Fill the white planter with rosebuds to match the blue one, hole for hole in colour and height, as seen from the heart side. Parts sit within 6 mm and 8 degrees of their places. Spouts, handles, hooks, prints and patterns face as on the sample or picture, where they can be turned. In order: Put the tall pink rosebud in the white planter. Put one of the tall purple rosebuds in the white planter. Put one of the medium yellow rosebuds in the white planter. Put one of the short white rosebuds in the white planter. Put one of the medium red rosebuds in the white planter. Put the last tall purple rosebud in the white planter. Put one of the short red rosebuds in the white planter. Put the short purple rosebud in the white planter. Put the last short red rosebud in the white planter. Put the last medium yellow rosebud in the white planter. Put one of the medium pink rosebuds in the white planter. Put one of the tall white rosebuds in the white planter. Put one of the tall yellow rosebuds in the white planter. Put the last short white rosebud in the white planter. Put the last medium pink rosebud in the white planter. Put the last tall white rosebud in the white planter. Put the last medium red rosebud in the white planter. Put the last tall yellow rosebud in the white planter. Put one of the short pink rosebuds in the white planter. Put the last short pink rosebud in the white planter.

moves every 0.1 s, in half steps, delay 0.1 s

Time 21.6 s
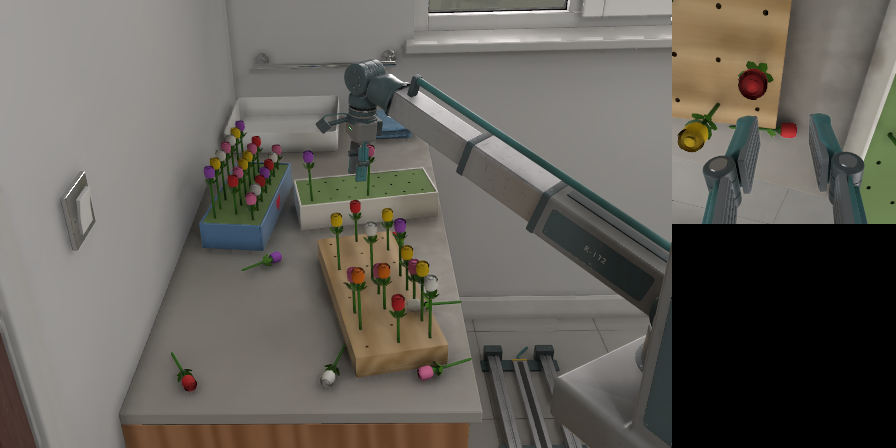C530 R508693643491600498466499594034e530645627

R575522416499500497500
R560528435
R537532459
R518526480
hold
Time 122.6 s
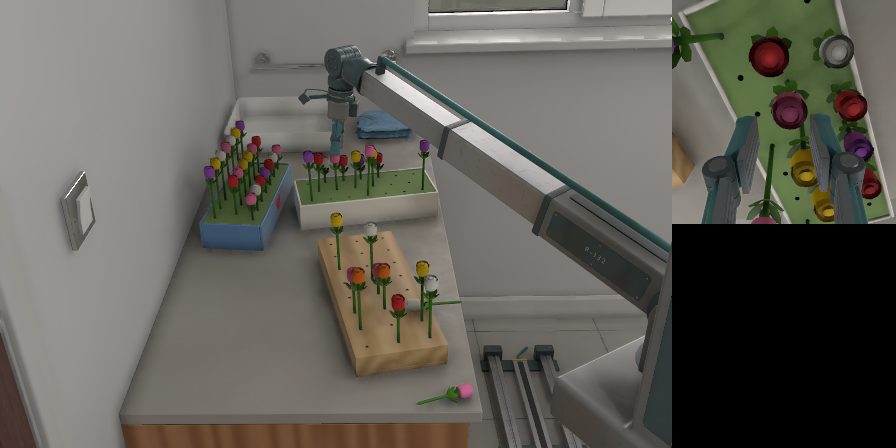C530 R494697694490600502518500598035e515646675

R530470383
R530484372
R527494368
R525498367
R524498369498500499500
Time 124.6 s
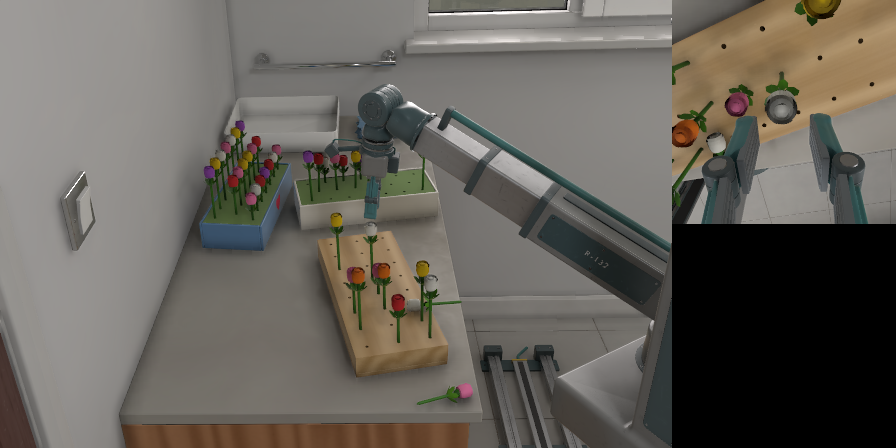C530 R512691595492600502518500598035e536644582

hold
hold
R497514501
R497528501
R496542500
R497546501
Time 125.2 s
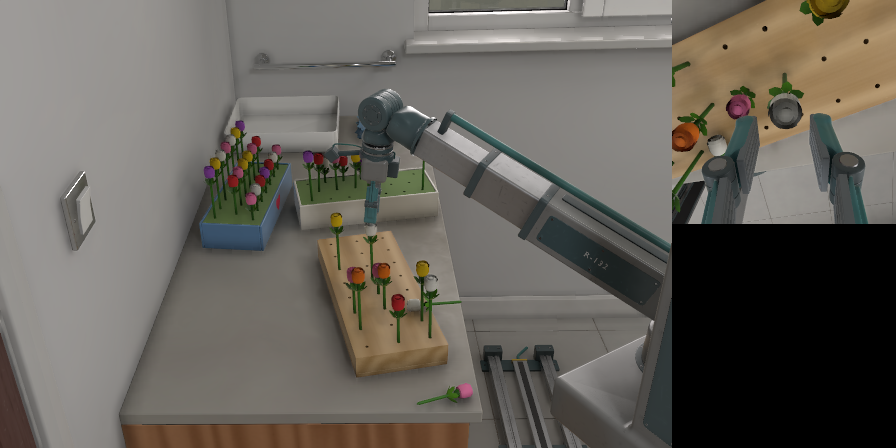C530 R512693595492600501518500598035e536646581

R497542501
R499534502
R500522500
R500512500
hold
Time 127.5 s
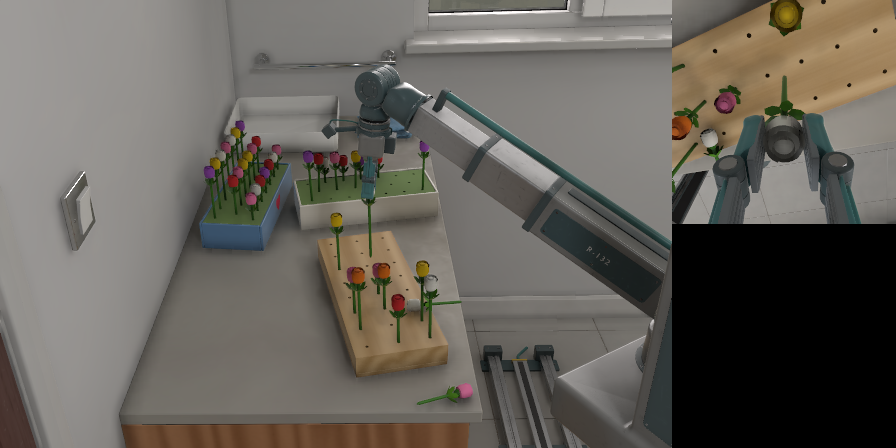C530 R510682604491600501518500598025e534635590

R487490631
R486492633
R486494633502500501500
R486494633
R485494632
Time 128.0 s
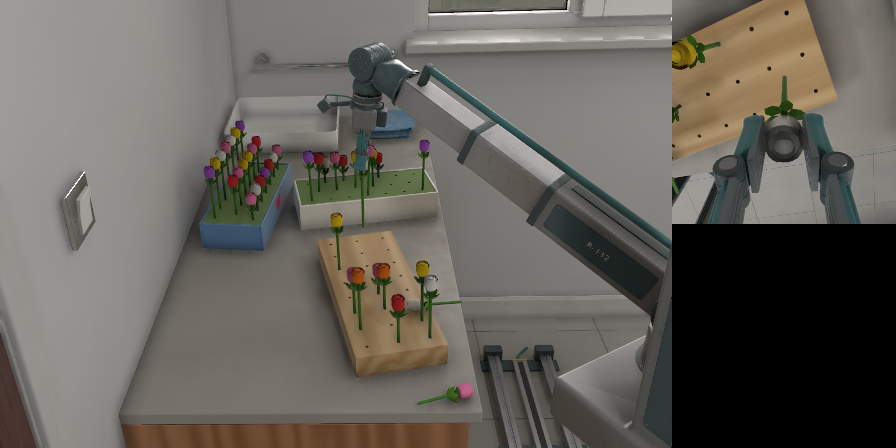C530 R508679632491600501518501598025e530632616

R486494630502500501500
R486494633
R486494633
R486496633502500501500
R486500628
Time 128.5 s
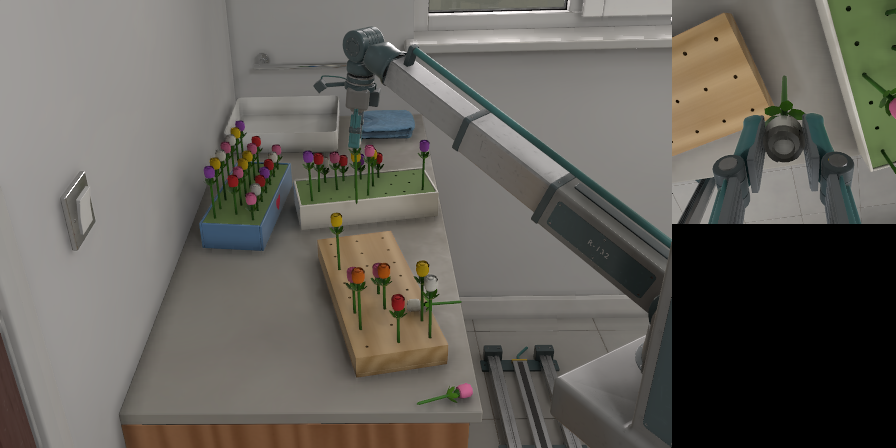C530 R505678660490600501517500598025e526630642

R487512615
R491526596502500501500
R494536563
R497536533
R500524512
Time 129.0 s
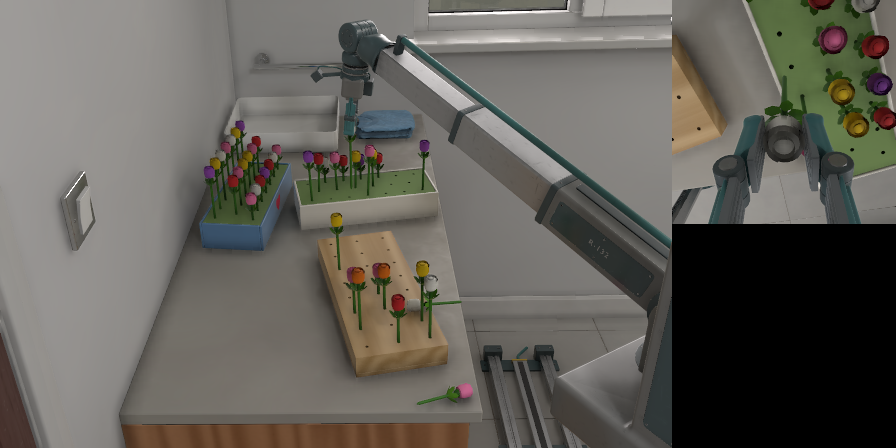C530 R502681683489599502517500598025e523632664

hold
hold
hold
hold
R493508500
R488518500498500499500
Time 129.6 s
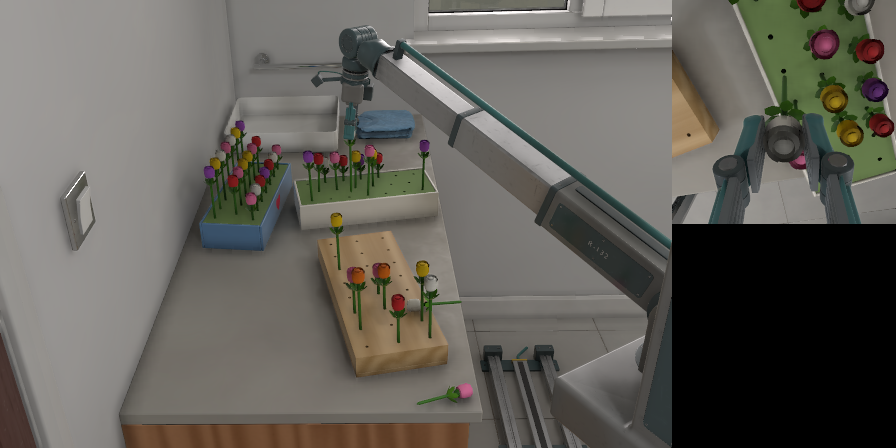C530 R503684685489599502517500598025e524635665

R490526501
R495528501
R499530502
R500536500
R500540500
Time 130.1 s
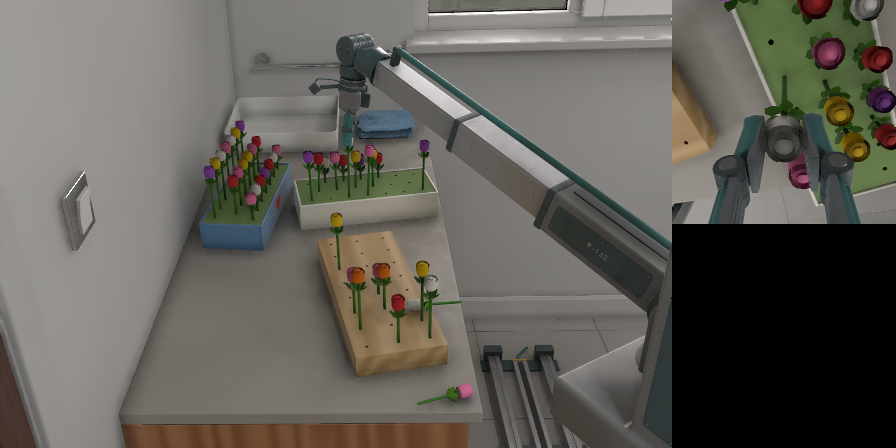C530 R501689685490599502517500598025e522639666

R500542500
R500536500
R500528500
hold
R500508500
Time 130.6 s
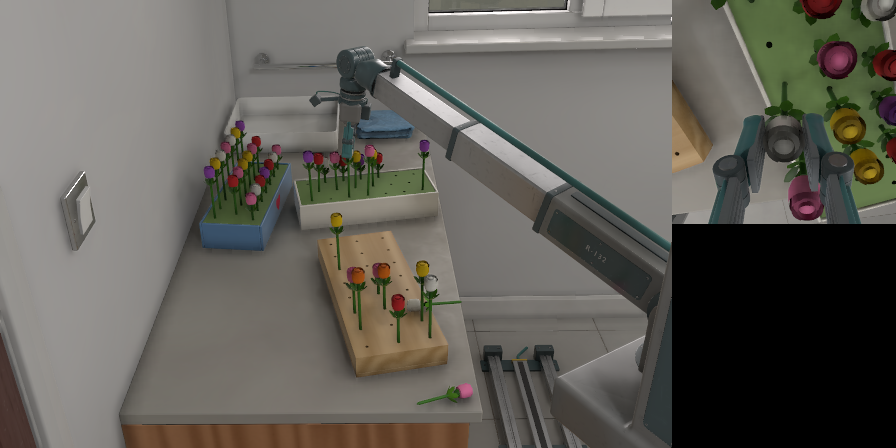C530 R501697685490599502517500598025e522646665

hold
hold
R500504500500500500509
hold
hold
hold
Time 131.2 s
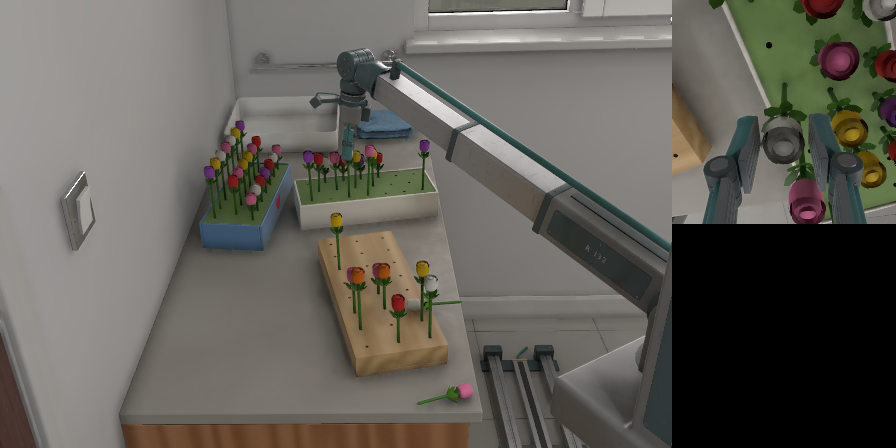C530 R501698685490599502517500598034e522647665

R500492500
R500480500
R501462498
R505442496
R509438480
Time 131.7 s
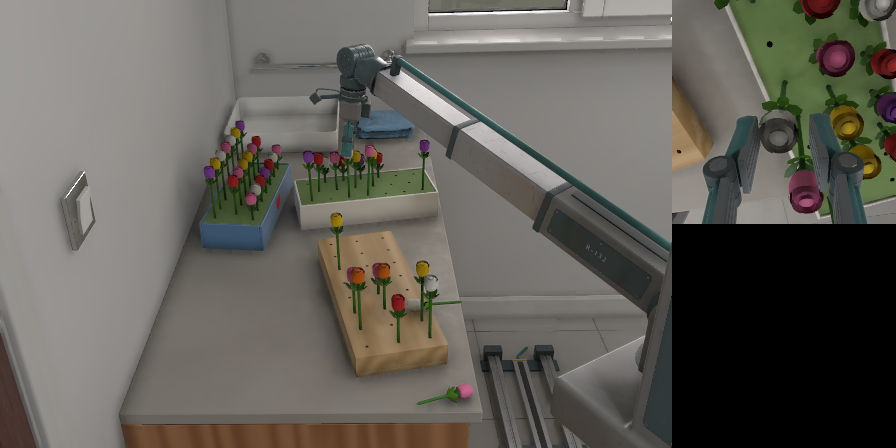C530 R501694685490599502517500598034e522645665

R515444453502498501500
R524464422502496501500
R530476395
R535488379501496503500
R536496373501494503500
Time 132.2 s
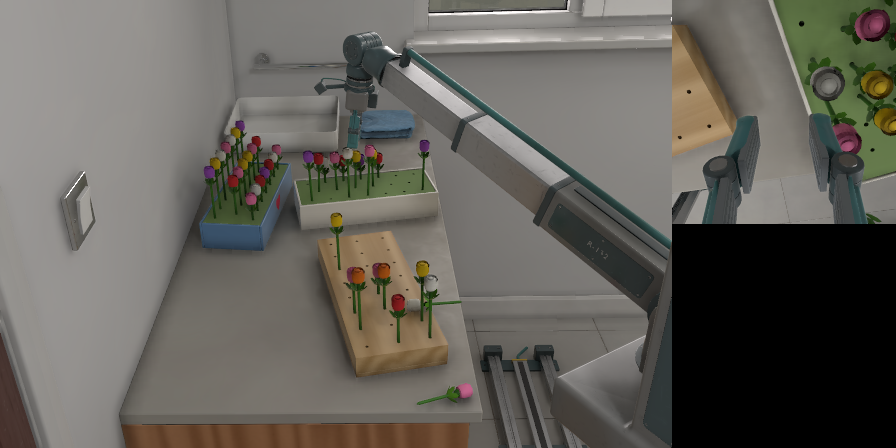C530 R505685671489599503516499599034e526636655

R537500371501494503500
R537502371501494503500
R535504370498494503500
R537506371498494503500
R536506373500494504500
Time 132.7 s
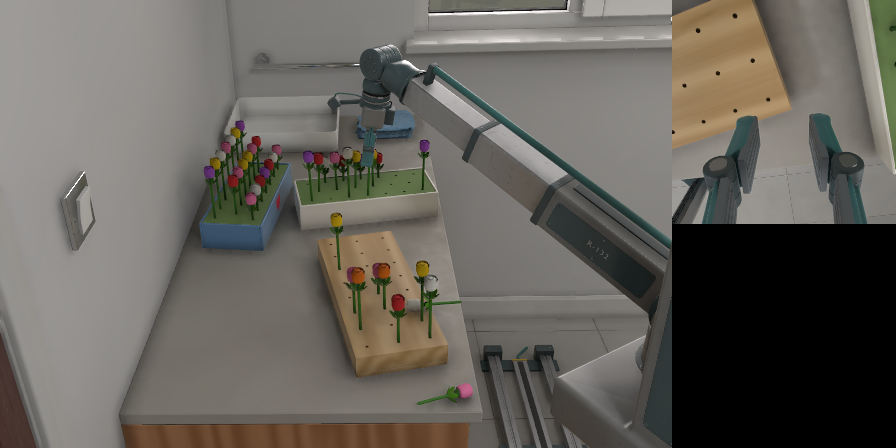C530 R513685644486599502511499599034e536637628

R536506373500494504500
R534506372500494504500
R535506370498494503500
R535506370498494503500
R535506370499494502500
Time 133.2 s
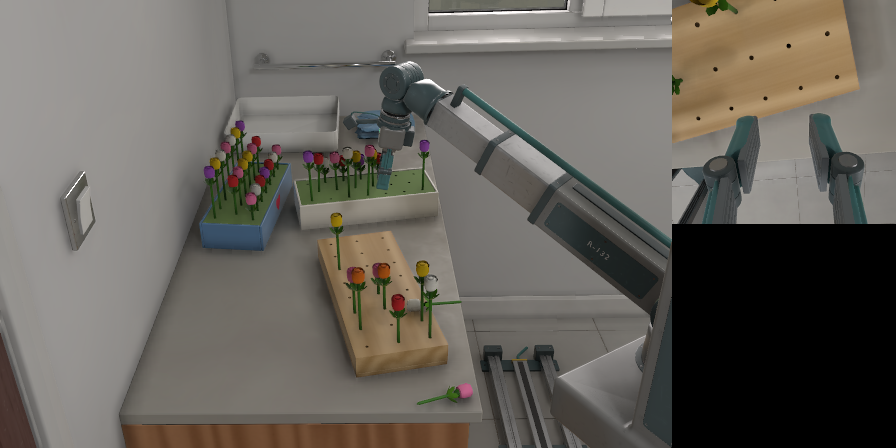C530 R520686616483599502507499600034e546639603

R535506370499494502500
R534504372500494504500
R535504370498494503500
R534504372498494503500
R534504372
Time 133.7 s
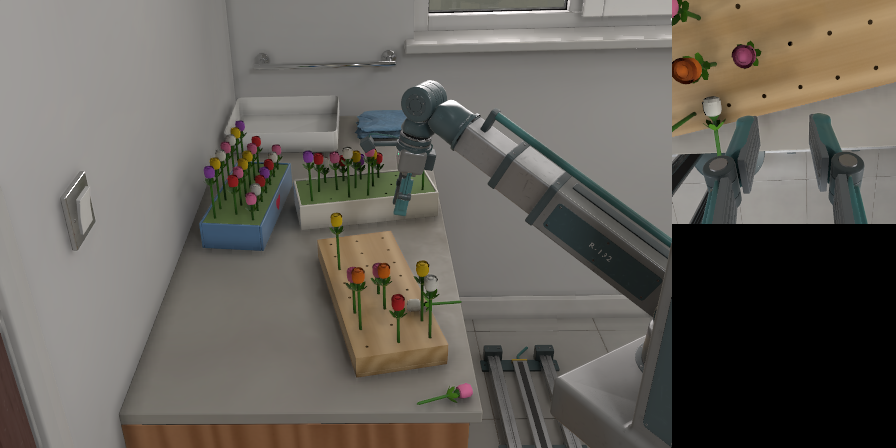C530 R527687589481598501503499600034e556642578

R534504372499496502500
R533508374499496502500
R531512382
R524518406
R517522438
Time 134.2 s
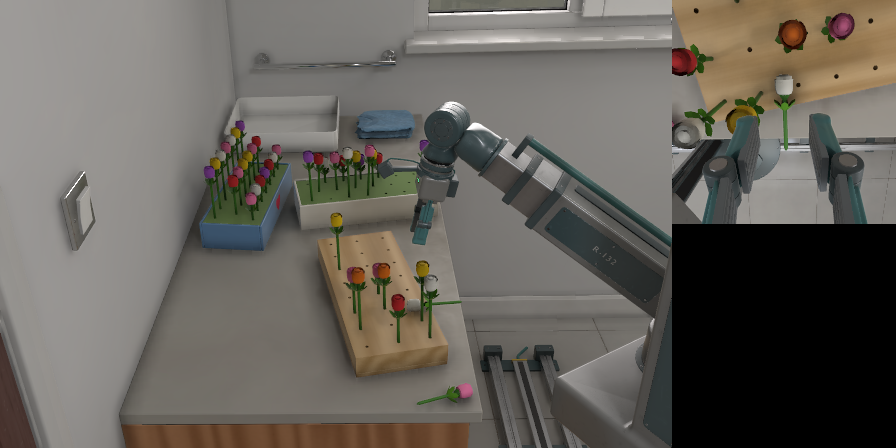C530 R534689562480598501500499600034e564645554

R509520468497500501500
R503514486
R500506496
hold
hold
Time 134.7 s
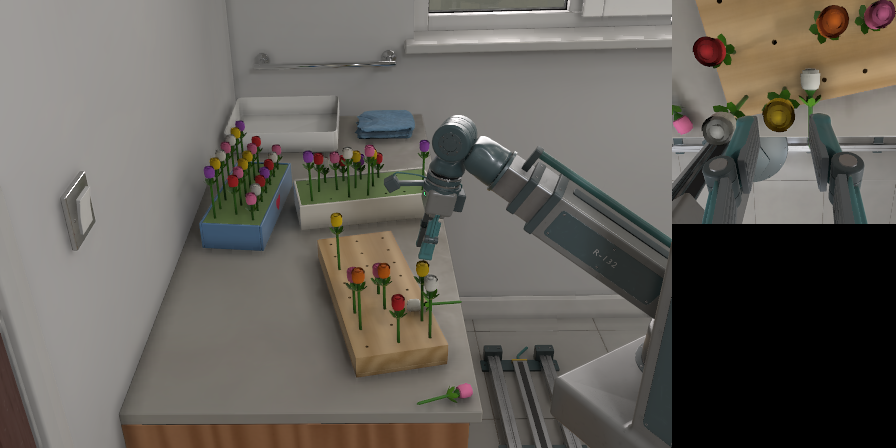C530 R536692556479598500500500600034e567648547

R499510497
R497518494
R498530492
R497536494
R500538496
R499534497
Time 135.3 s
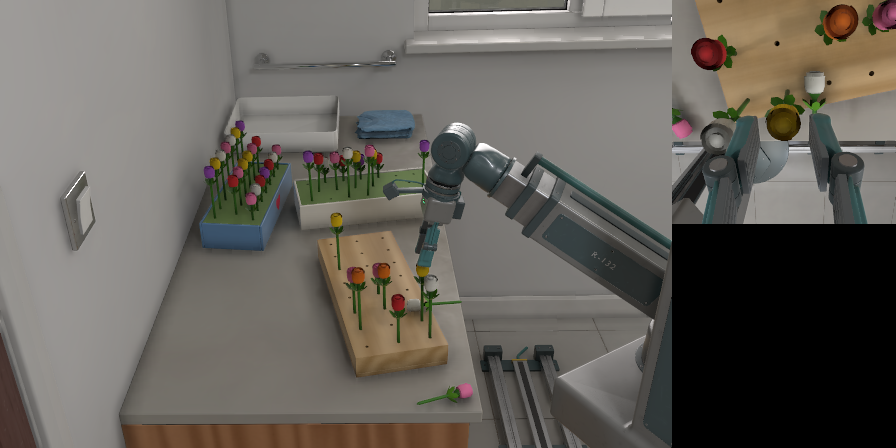C530 R535696555479598500500500600034e567652546

R500530500
R500524500
hold
R500508500
hold
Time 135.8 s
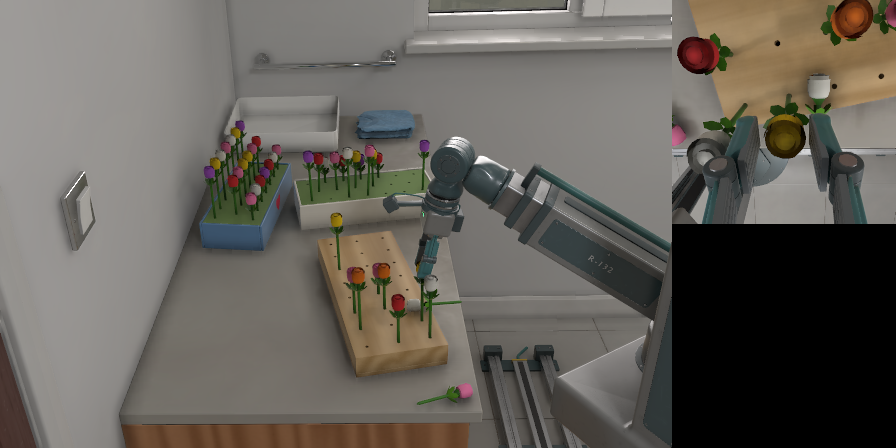C530 R535702555479598500500500600034e568657546

R500502500500500500489
hold
hold
hold
R501498498
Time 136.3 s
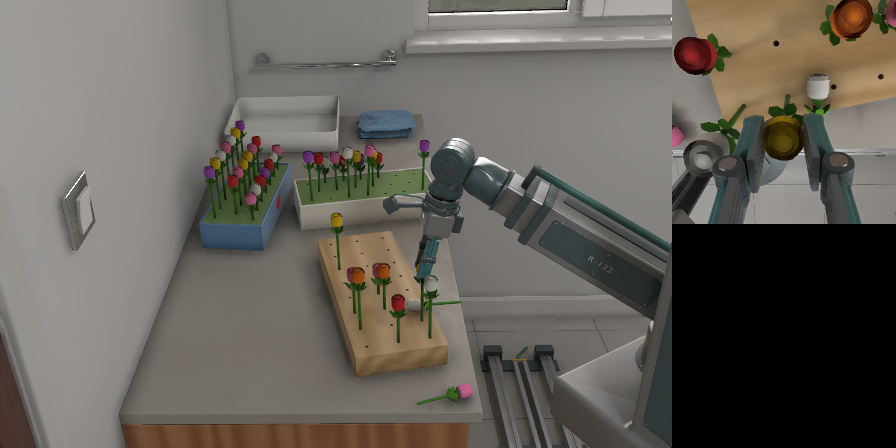C530 R535702555479598500500500600025e568657546

R501486498
R501468498500500500497
R498434499
R496408502
R491398520
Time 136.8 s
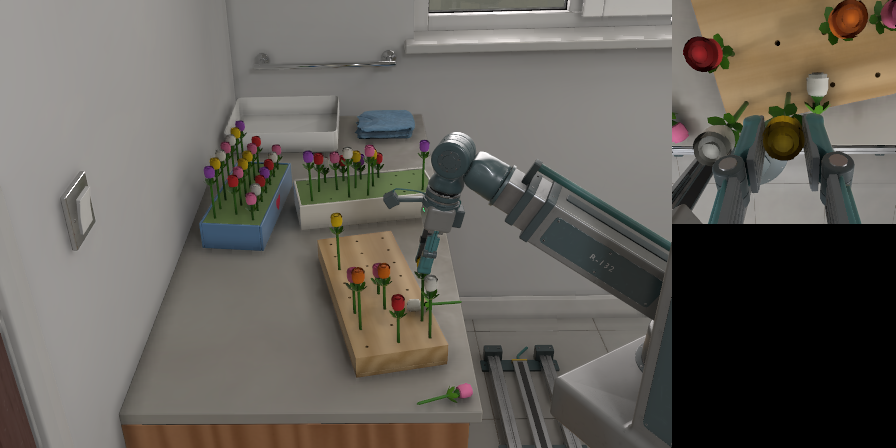C530 R535698555479598500500500600025e568653546

R483404541
R469428574
R457452602
R451476622
R449490630
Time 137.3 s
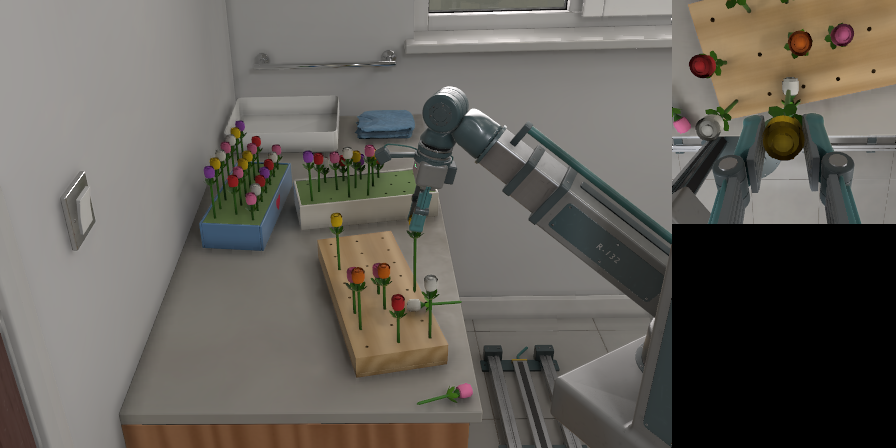C530 R531680565479598500500500600025e562637555

R451498631500500500500
R451502631
R452504632500500500500
R452504632
R454504633500500500500
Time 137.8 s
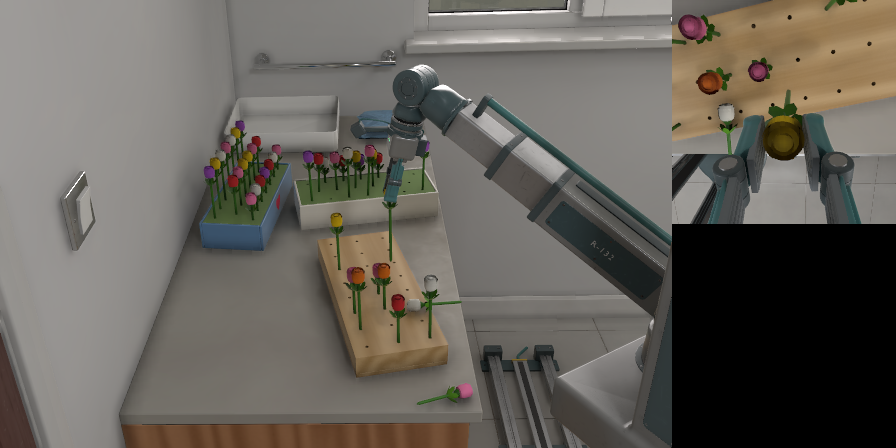C530 R520679593479598499500501600025e550635581

R456502634
R456502634
R456500634499500502500
R456500634
R457500635
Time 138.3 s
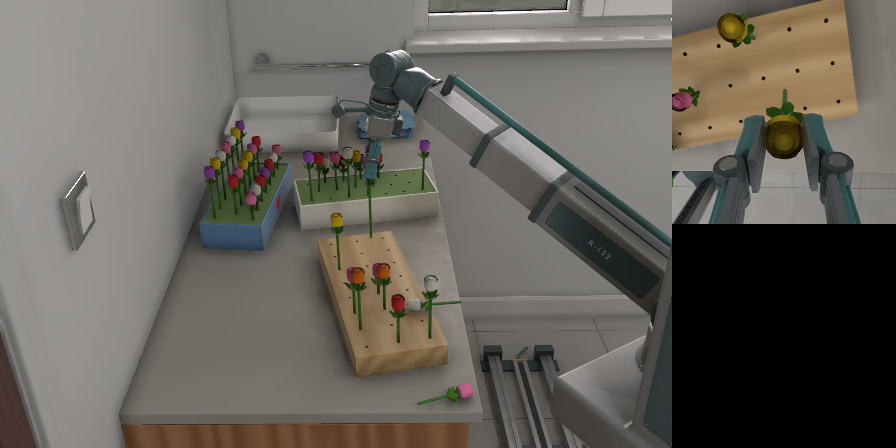C530 R511679621479598498500502600024e540634607

R458500633
R457500635
R457500632499500502500
R456502634
R454502633
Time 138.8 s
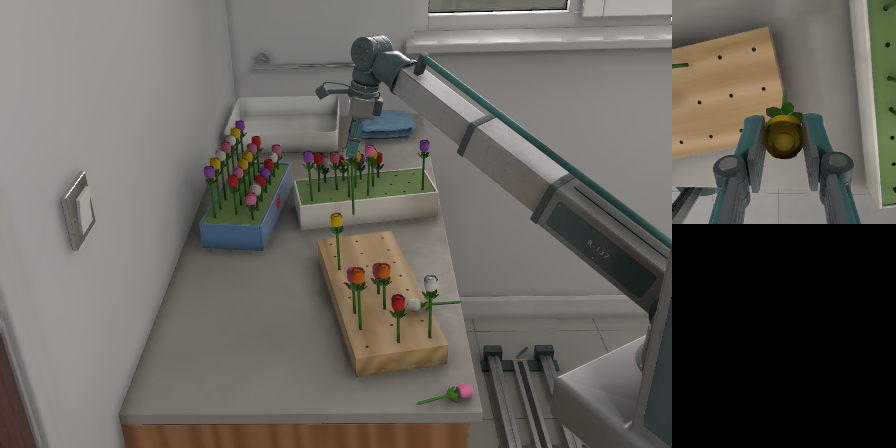C530 R502679650479598497500503600024e530633635

R455504631
R457510623
R460518611
R472522581
R482524547
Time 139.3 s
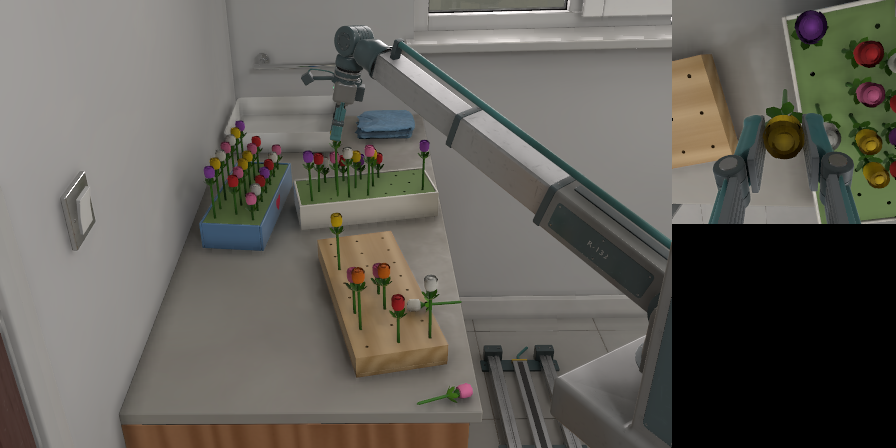C530 R493681677478598496500504600024e521633661

R494520519
hold
hold
hold
hold
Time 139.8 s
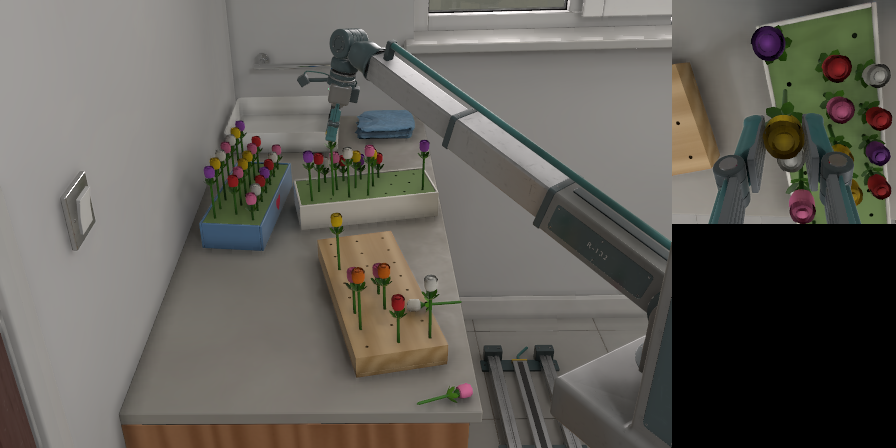C530 R491684683478598497500503600024e518636667

R496502500502500501500
R493504500503500502500
R490508501506500501500
R492510502
R495512501
R497514501
